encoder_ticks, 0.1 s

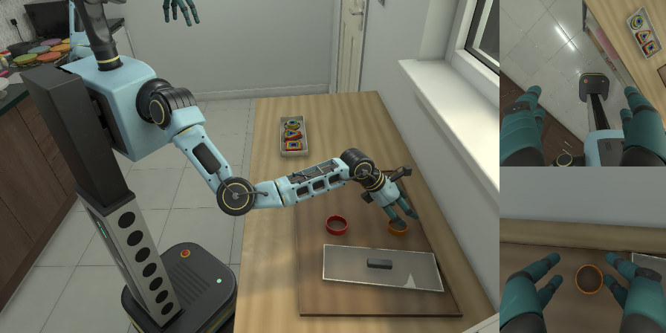R joints -14 48 39 81 37 -60 105, 396 -732 78, 45 -45 -77, -71 -70 0, 62, tips 19 -39 131, 19 39 131, -19 39 131, -19 -39 131. L joints 155 26 -129 80 -36 101 -52, 437 167 477, 0 0 -100, 0 -100 0, 112, tips 19 66 131, 19 -66 131, -19 -66 131, -19 66 131. Torso joints 685. Base. Camera -335 -932 775, 54 59 -60, 68 -73 -10
1891,2589,2488,2968,2464,1365,3239,62,19,-39,131,19,39,131,-19,39,131,-19,-39,131,3812,2347,582,2955,1636,3197,1460,112,19,66,131,19,-66,131,-19,-66,131,-19,66,131,685,0,0,2048

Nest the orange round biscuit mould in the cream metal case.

1896,2591,2489,2935,2463,1385,3226,62,19,-39,131,19,40,131,-19,40,131,-19,-39,131,3812,2347,581,2955,1636,3198,1459,112,19,66,131,19,-66,131,-19,-66,131,-19,66,131,685,0,0,2048
